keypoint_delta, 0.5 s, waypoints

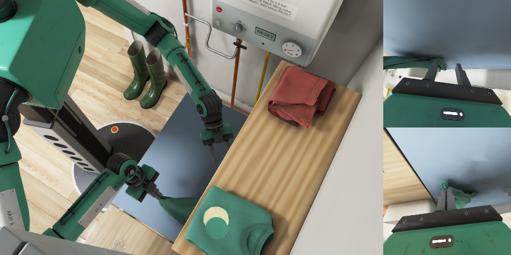R -187 1133 247, 39 89 -23, 51 0 86, 2. L 42 1175 395, 20 68 -70, 96 0 27, 44. Base. Camera 2142, -6 91 40, 100 6 0

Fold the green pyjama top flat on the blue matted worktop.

R480442516474514518470514511 L500500500 B500500500
